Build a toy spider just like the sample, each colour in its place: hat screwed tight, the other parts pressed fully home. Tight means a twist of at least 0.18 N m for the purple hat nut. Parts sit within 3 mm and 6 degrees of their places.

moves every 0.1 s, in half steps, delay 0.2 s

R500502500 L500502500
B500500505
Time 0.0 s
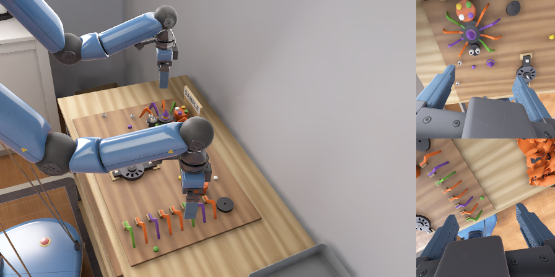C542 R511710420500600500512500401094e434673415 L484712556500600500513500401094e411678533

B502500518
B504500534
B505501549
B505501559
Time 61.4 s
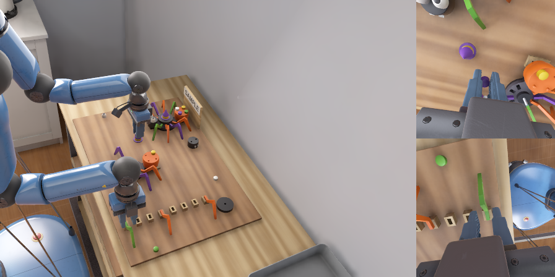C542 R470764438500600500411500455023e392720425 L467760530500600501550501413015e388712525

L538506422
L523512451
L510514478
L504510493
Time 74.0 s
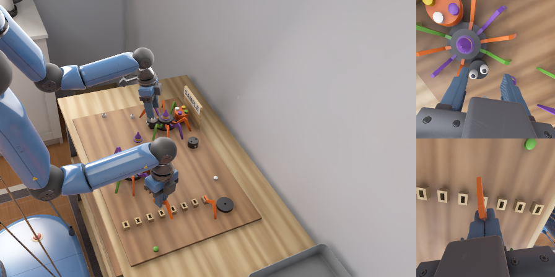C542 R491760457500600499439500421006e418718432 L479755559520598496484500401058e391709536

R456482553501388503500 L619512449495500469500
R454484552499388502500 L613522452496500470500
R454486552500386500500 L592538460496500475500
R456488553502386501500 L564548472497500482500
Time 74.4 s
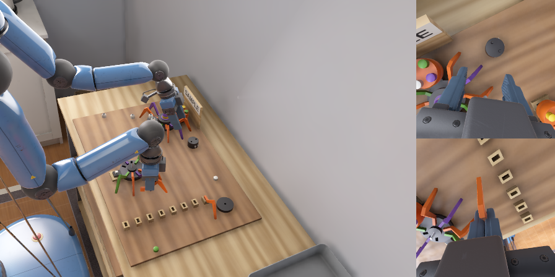C542 R480756471500600499531499405006e413719433 L509758547544589493484500401058e405701534

R456494553501386503500 L534540485499500490500
R456500553500388500500 L511526497
R453506554500388500500 L500516500
R453510554502388501500
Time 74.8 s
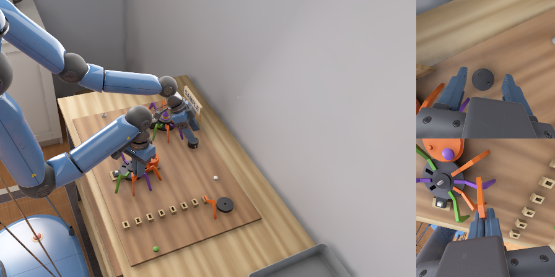C542 R471754481500600500589500454006e411719434 L518765543551586492484500401058e412696533

R456512553502386501500
R457512551500386500500
R456512553500388500500
R457514551502392501500
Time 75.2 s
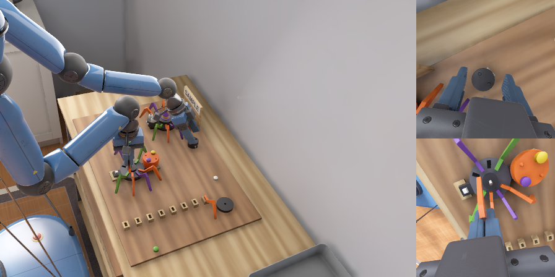C542 R460756494501600500587500549006e409719436 L518766543551585492484500401058e412696534

R463528544502408501500
R471542534500428500500
R482548520500456500500
R492546507502480501500
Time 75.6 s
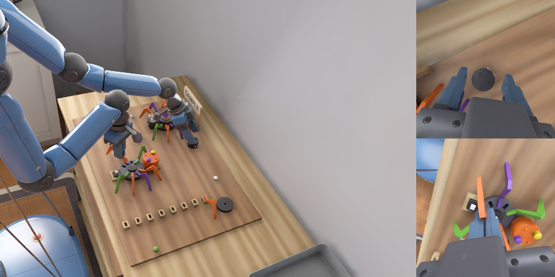C542 R452762504500600500534500594006e409719439 L518766543551585492484500401058e412696534

R497528501
hold
R500502500
hold
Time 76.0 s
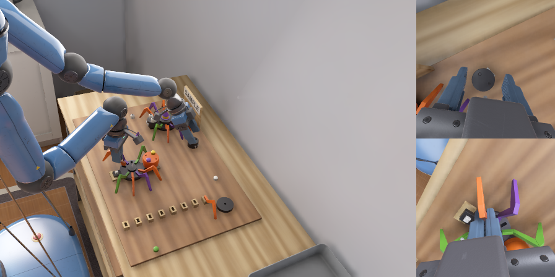C542 R451768505500600500526500597006e408719438 L518766543551585492484500401058e412696534

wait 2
R501506498 L504516500
R503510499 L506528501498500499500
R503516499 L503530502
R500518500 L501528503501500498460
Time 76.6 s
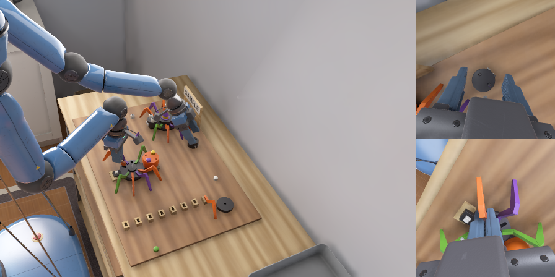C542 R451768505500600500526500597006e408719438 L518768543551585491484500401058e414693534

R498518499 L500518500500500500460
R500518500 L500508500500500500460
L502502501
L500504500500500500460
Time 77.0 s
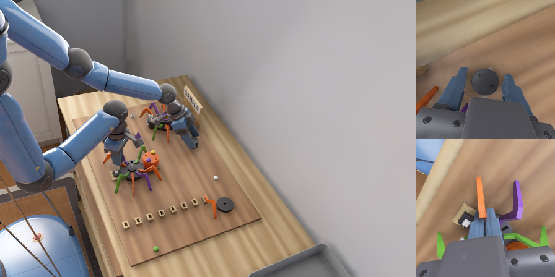C542 R451771505500600500526500597006e408719438 L518773543552585491484499401058e416691535

R500508500 L502504501500500500490
L502504501500500500490
L502504501500500500490
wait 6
L503504502
L503506502
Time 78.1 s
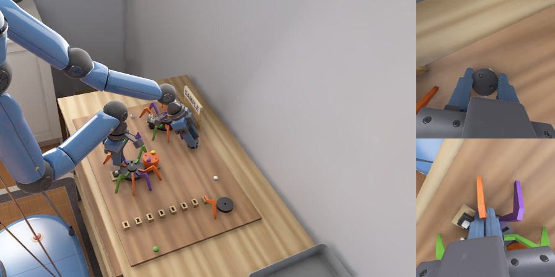C542 R451772505500600500526500597006e408719438 L518773543552585491484500401040e416691535

hold
hold
R500506500498500499515
R500504500498500499507
hold
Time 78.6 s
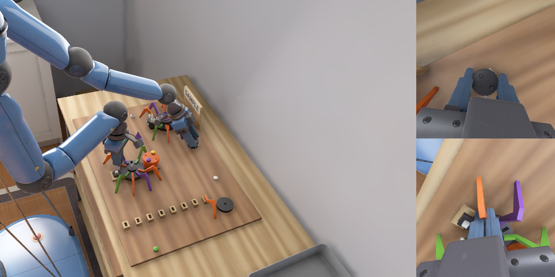C542 R451772505500600500526500597006e408719438 L518773543552585491484500401040e416691535

hold
hold
R500496500 L502502501
R500468500 L501486498500502500500
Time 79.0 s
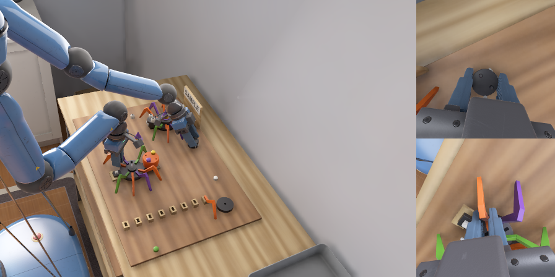C542 R451772505500600500526500597013e408719438 L518773543552585491484500401040e416691535

R501438498 L492466493500508500500
R507436488500506500500 L472454477500524500500
R513450473500512500500 L450452458500542500500
R527476444499520502500 L425456438500560500500
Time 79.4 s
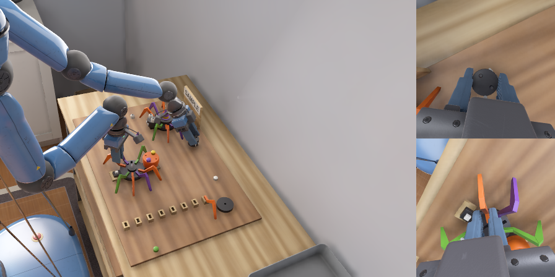C542 R451764505500600500526500597013e408719438 L518769542552585490481500402040e413695534

R543500416499530502500 L404464422500576500500
R550512400500538500500 L395474414497586501500
R555512391500542500519 L392478415497588501500
R557514388498542499500 L389486416499588502500
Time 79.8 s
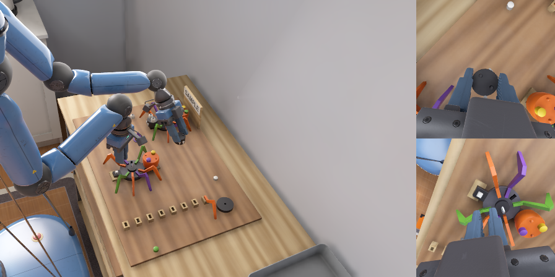C542 R459758490500600500544500590013e406720432 L499758528540585467435501424040e396708531

R557516388498542499500 L387498419499588502500
R559518389498542499500 L386504421499588502500
R557522388498542499500 L388508422499588502500
R557526388498544499500 L396522431499580502500
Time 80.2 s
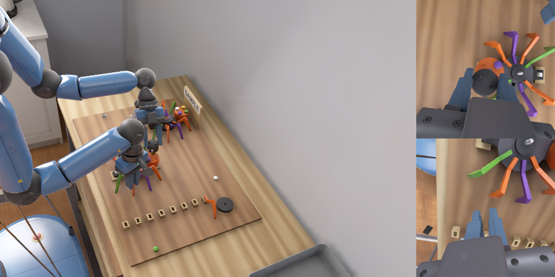C542 R470760469499600501568500574020e403720428 L478755512515585450404501472040e390711528

R559530389498544499500 L411536442499570502500
R556536394498540499500 L440544461499548502500
R553542399497538498500 L466548478499526502500
R540538422497530498500 L486534492
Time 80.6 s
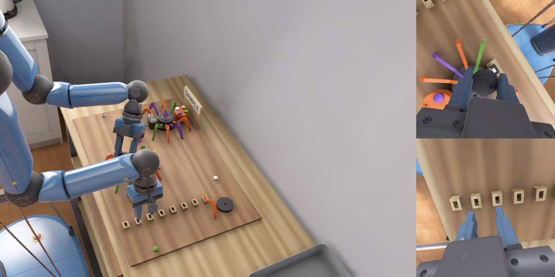C542 R484766441499600501590500544032e407720427 L453760496481585451407500536040e384714523

R527526449498520499500 L497512498500504500500
R515514474498510499500
L500502500
hold
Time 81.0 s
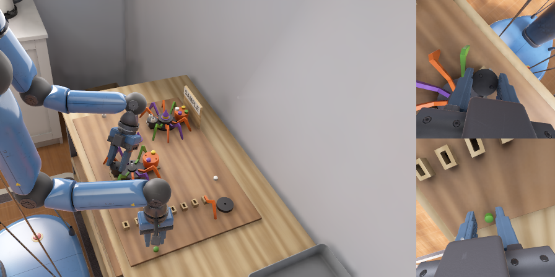C542 R491772427499600501596500526032e412719426 L451766494477585453410500543040e384714522

hold
hold
hold
hold
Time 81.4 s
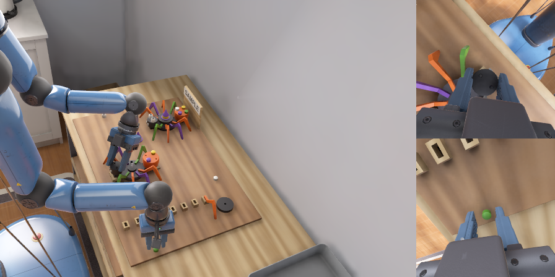C542 R492773426500600500597500525032e412719426 L451766494477585453410500543040e384714522

L498500499
hold
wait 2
R500512500 L501504498500498500500
R500520500 L503508499500496500500
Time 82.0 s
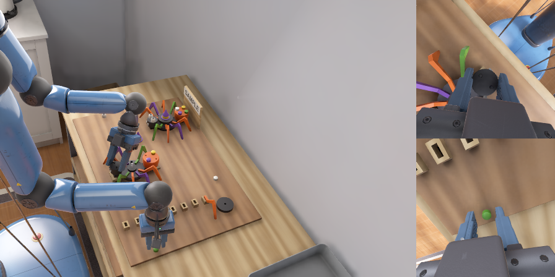C542 R492773426500600500597500525032e412719426 L450765494477585453410500543040e384714522

R500520500 L500516500
R500516500500500500468 L500520500
R500510500 L500522500
R501506498 L500526500
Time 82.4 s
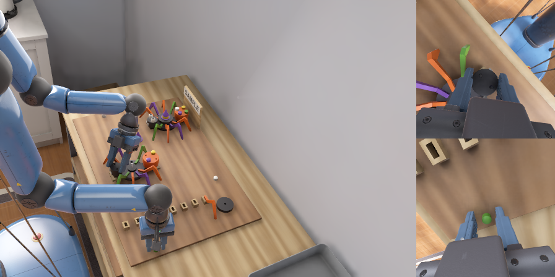C542 R492776426500600500597500525032e412719426 L451767494477585452409499542040e384714522

hold
L500518500
hold
hold
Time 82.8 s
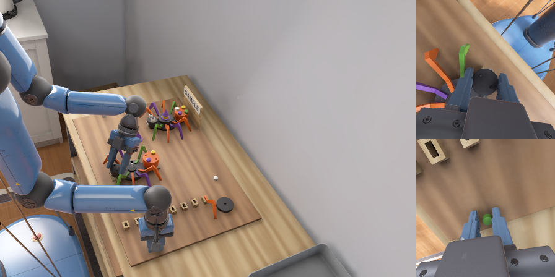C542 R492777426500600500597500525015e412719426 L451769494478585452409500542040e385713522

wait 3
R503504502
R505504503
hold
hold
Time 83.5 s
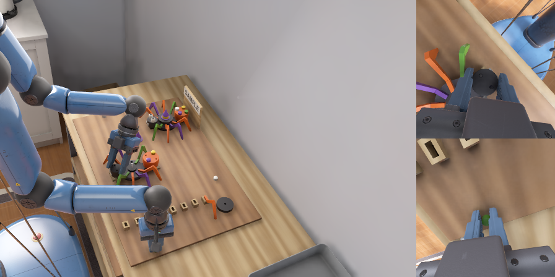C542 R492777426500600500597500525015e412719426 L451769494478585452409500542040e385713522

hold
L500512500
L500508500501498498514
L501506498500498500507
L501506498502500501500
hold
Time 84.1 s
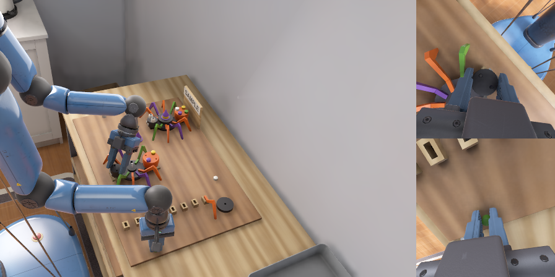C542 R492777426500600500597500525015e412719426 L451769494478585452409500542040e384714522

hold
L500502500
R502502501
R501494503500502500500
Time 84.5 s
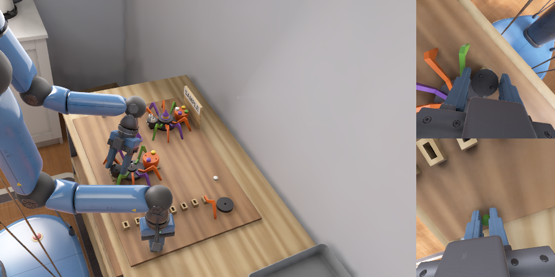C542 R492777426500600500597500525015e412719426 L451769494478585452409499542047e384714522

R498482511500508500500
R497466537500526500500
R494456566500546500500 L500498500
R493456588500564500500 L500474500
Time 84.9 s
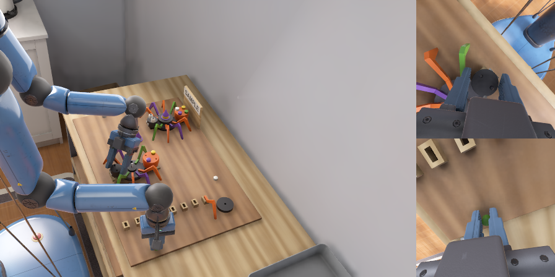C542 R492774427500600500597500522015e412719427 L451769494478585452409499542047e384714522

R491462603502576501500 L499448502
R491470612502582501500 L503436515501498494500
R492478615502584501500 L505436531502494488500
R492484615502586501500 L504460558510494487500
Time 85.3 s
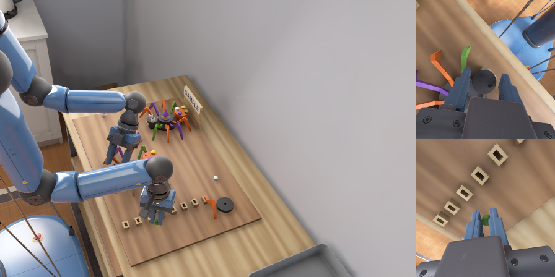C542 R491764449500600499595500469015e414719431 L451761494479585453409500541047e383714522

R491488617500586500500 L502496589518498489500
R490490621500588500500 L503520612520500493486
R490488621503588499500 L504530622524500495500
R492492618503586499500 L502532626525500496500
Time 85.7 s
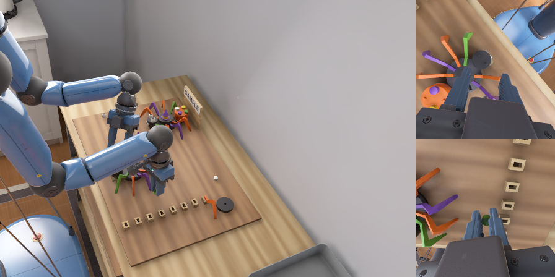C542 R489760471500600499562499422015e419718436 L452754507488590459408505539047e380715525

R492502615502584501500 L502532630524502498500
R492512599502574501500 L503534631524502495500
R495522573502552501500 L503536631526500492500
R498522543502530501500 L504540629526498492500
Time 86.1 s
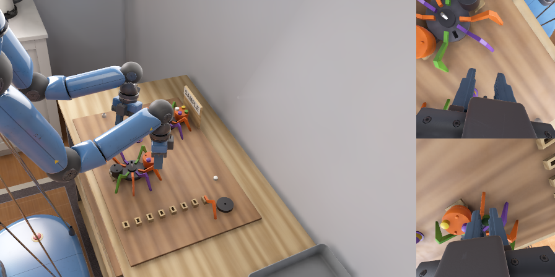C542 R487759497500600499501499400015e426714448 L452760535490596475408501540033e381715530

R500512516501514498500 L503542624524498491500
L504540606521500491500
R498502499 L503532575517500494500
L502520545512500495500
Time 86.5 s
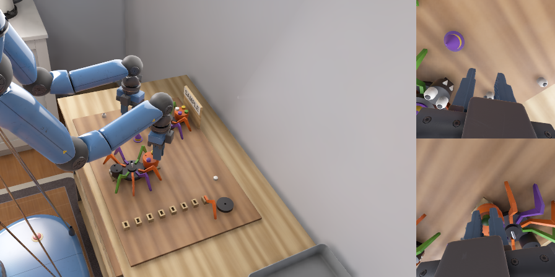C542 R486762508500600500473500404015e428711453 L453769566497600493408500539033e382713537

L501510519
hold
hold
hold
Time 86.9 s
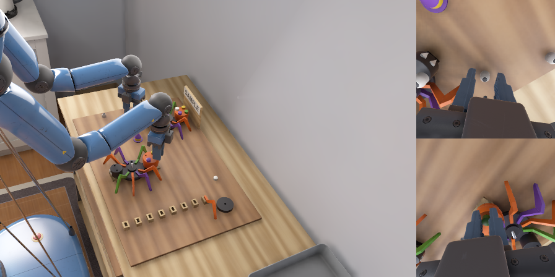C542 R486762508500600500474500404015e428711453 L453772574500600500408500539033e382713538

hold
hold
R498502499
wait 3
R500504500 L500512500
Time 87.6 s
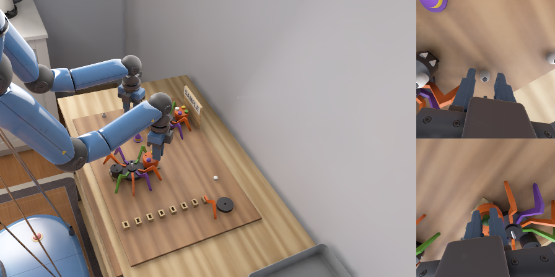C542 R486762508500600500474500404015e428711453 L453772574500600500408500539033e382713538

R501508498 L500522500500498500500
R501514498 L500522500
R500518500502500501500 L500518500498500499467
R500516500 L500512500
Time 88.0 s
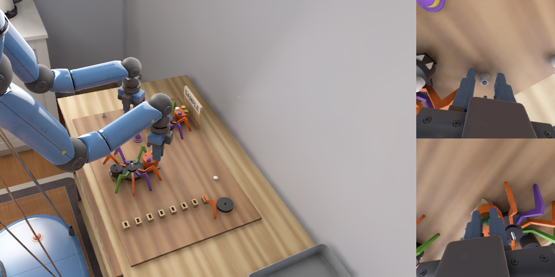C542 R486763508500600500474500404015e428711453 L453775574500600500408500538033e382713538

R500514500 L500506500500500500500
R500514500
L502502501
hold
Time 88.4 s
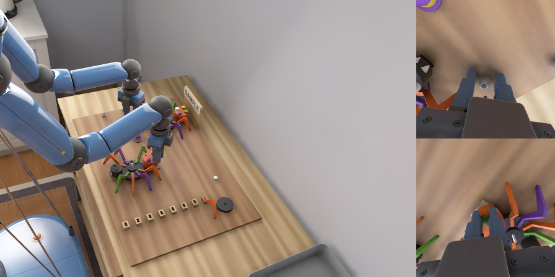C542 R486764508500600501474501404015e428711453 L453777574500600500408500538029e382713538

hold
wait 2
R500510500
R500506500498500499515 L502504501
R500506500498500499507
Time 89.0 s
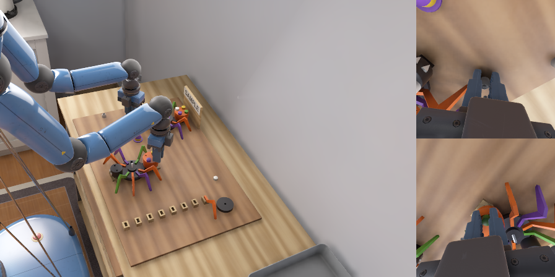C542 R486764508500600501474501404015e428712453 L453777574500600500408500538016e382713538

hold
R500504500
hold
hold
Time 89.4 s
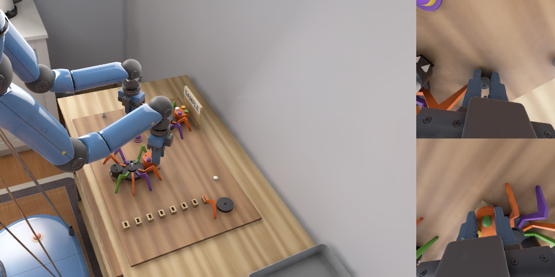C542 R486765508500600500474500404024e428712453 L453777574500600500408500538016e382713538

hold
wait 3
R500500500 L500500500
R500488500 L499492495
R501476498 L500480484
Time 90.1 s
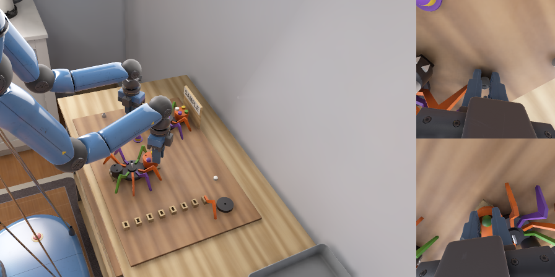C542 R486765508500600500474500404022e428712453 L453777574500600500408500538016e382713538

R508476493500504500500 L499464458
R522482482500512500500 L498452427
R545492461500524500500 L498452400
R569502440500536500500 L497460381
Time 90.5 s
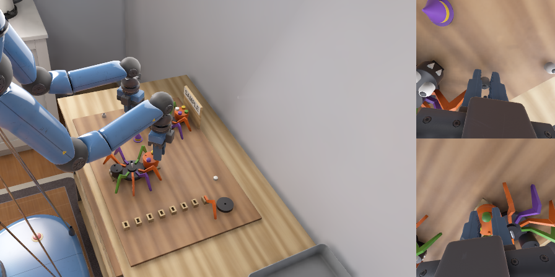C542 R488759506500600500469500405022e429711453 L453769565501600500408500538016e379715534

R585508429500544500500 L498472374
R595508423500548500500 L498480374
R598508422500550500500 L496486373
R598508422500550500500 L496488373
